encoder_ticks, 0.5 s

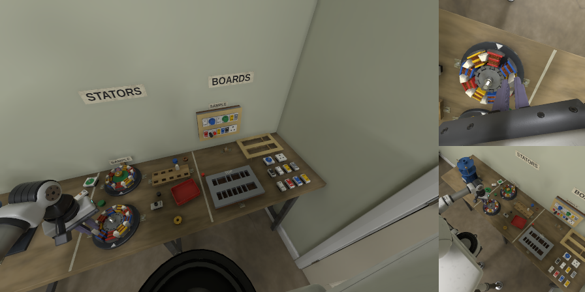R joints -101 90 93 112 91 87 139, 567 324 80, 0 -1 -100, -50 86 -1, 11. Torso joints 623. Base. Camera 249 -26 640, 69 -23 -68, -32 -95 0
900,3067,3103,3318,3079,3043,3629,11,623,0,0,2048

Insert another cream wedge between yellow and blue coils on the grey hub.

901,3042,3124,3315,3110,3032,3629,0,623,0,0,2048
